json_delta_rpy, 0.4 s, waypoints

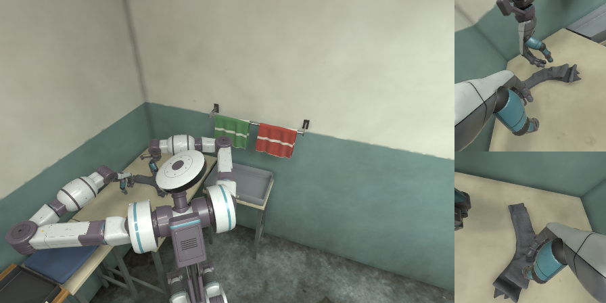R 674 108 896, -40 -12 -91, 87 27 -42, 26, tips 22 35 153, 30 81 155, 6 81 155. L 576 298 921, 0 0 -100, -89 46 0, 44, tips 22 -26 153, 30 -90 155, 6 -91 154. Base. Camera -735 39 2093, 77 -24 -59, -30 -95 1

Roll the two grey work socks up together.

{"right": {"position": {"x": -53.6, "y": -16.6, "z": -6.9}, "rotation": {"roll": 9.0, "pitch": -25.8, "yaw": -2.4}, "thumb": {"thumb_x": -0.3, "thumb_y": -0.6, "thumb_z": 0.2}, "index": {"index_x": -0.3, "index_y": -0.1, "index_z": 0.0}}, "left": {"position": {"x": 0.0, "y": -0.2, "z": 0.1}, "rotation": {"roll": 0.1, "pitch": 0.0, "yaw": 0.0}, "thumb": {"thumb_x": -0.5, "thumb_y": -0.6, "thumb_z": 0.0}, "index": {"index_x": 0.1, "index_y": -0.5, "index_z": 0.1}}, "base": {"forward": 0.2, "left": 0.0, "turn_left": 0.0}}
